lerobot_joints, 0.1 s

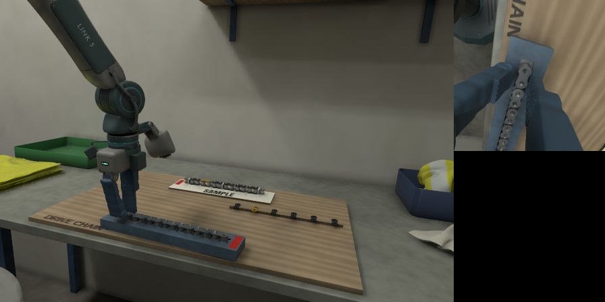R joints 29 10 134 2 33 71, 364 -181 56, 6 -2 -100, 98 -20 6, 22. Torso joints 64. Base. Camera -247 -481 345, 97 13 -22, 14 -99 5
{"j1.pos": 29.0, "j2.pos": 10.0, "j3.pos": 133.7, "j4.pos": 1.6, "j5.pos": 32.8, "j6.pos": 71.3, "grip.pos": 25, "t1.pos": 64.2, "forward.pos": 0.0, "left.pos": 0.0, "turn_left.pos": 0.0}

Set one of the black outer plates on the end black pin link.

{"j1.pos": 30.2, "j2.pos": 8.9, "j3.pos": 130.4, "j4.pos": 2.2, "j5.pos": 37.0, "j6.pos": 65.7, "grip.pos": 28, "t1.pos": 64.3, "forward.pos": 0.0, "left.pos": 0.0, "turn_left.pos": 0.0}
